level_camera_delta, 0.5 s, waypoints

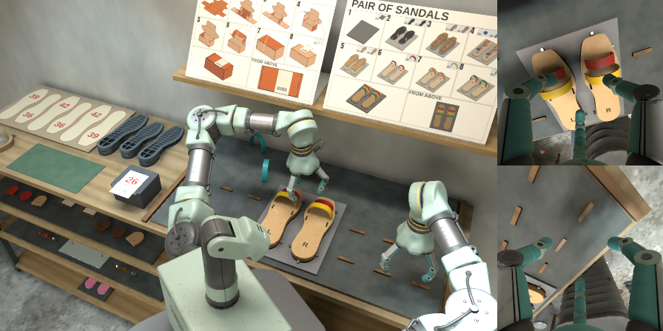R 387 959 714, 0 100 0, -30 0 -95, 93, tips 0 -55 147, 48 28 147, -47 27 147. L 149 952 990, 10 99 -2, 97 -10 -21, 77, tips 0 47 146, 40 -23 147, -40 -23 147. Base. Camera 1076, -1 65 76, 100 2 0

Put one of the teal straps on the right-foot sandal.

R500500500500500500501t500500500i500500500m500500500 L500500500500500500499t500500500i500500500m500499500 B500500497
